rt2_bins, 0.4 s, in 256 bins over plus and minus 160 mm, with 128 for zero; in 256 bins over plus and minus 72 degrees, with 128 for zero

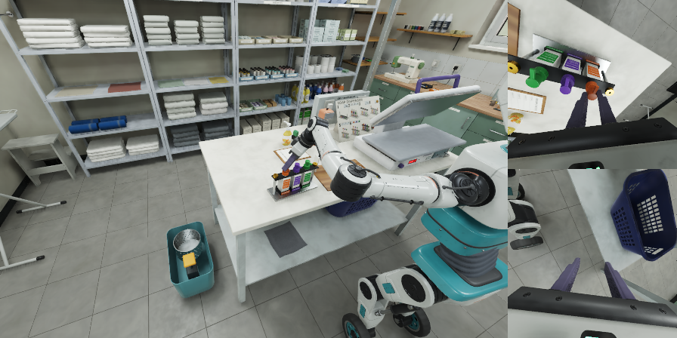R 257 -361 725, 37 8 -93, 86 -41 31, 60. L 483 555 1018, 29 26 -92, -64 77 1, 23. Base. Camera -244 915 1610, 76 -21 -61, -25 -97 3

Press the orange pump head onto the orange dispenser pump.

0 128 128 128 128 128 128 136 128 128 128 128 128 128 255 128 128 128
